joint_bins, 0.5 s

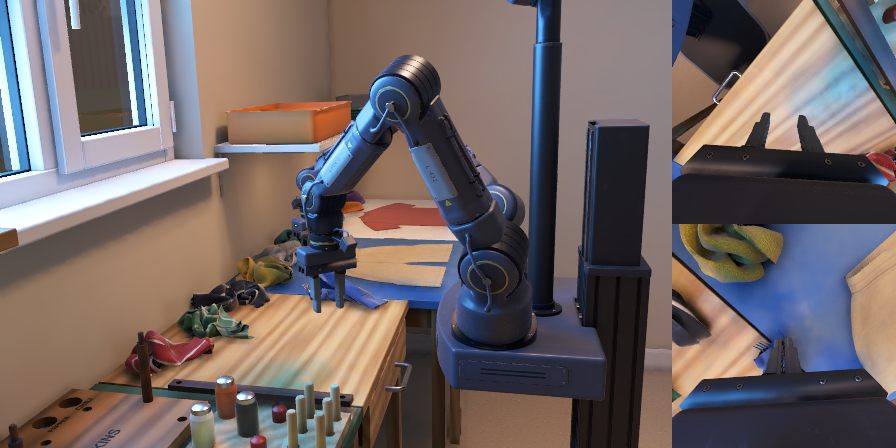R joints 13 42 4 79 -27 58 -138, 548 -319 846, 0 0 -100, -62 -78 0, 2. L joints -9 25 9 116 -31 50 -10, 387 133 891, 0 0 -100, 77 64 0, 39. Torso joints 468. Base. Camera 44 1354 1353, 25 -94 -23, -97 -25 -4

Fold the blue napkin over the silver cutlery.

139 138 123 123 130 116 134 13 128 128 128 128 128 128 128 91 128 128 128 128
